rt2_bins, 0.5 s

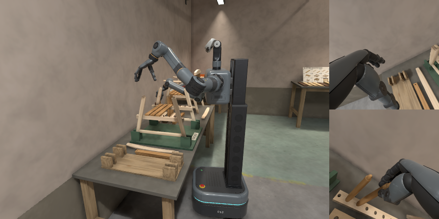R 596 -490 233, 5 0 -100, 98 -19 5, 6, tips 16 34 123, 24 56 125, 6 58 124, -13 52 121. L 530 294 548, 0 0 -100, -100 0 0, 96, tips 17 13 122, 29 -106 123, 6 -107 125, -18 -107 121. Base. Camera 201 1553 703, 16 -95 -27, -99 -16 -4

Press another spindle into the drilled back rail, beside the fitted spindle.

0 128 128 131 128 128 128 255 127 122 132 128 131 129 128 129 129 128 128 128 128 128 128 128 128 128 0 128 128 128 128 128 128 128 128 128 128 128 128 128 128 128
